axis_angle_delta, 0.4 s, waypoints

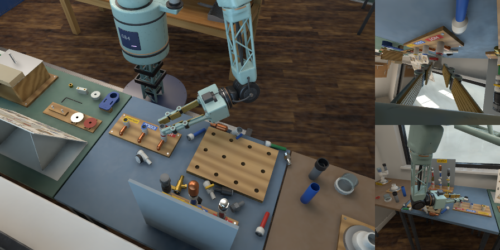R 616 486 105, 66 -70 -27, 73 69 -1, 38. Base. Camera 1169 853 977, -54 -27 -80, -42 91 -2

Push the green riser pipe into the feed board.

position: -3.9 6.2 3.0; rotation: 0.23 0.86 0.46 10.4; gripper: 7.8
base: 0.0 0.0 0.0
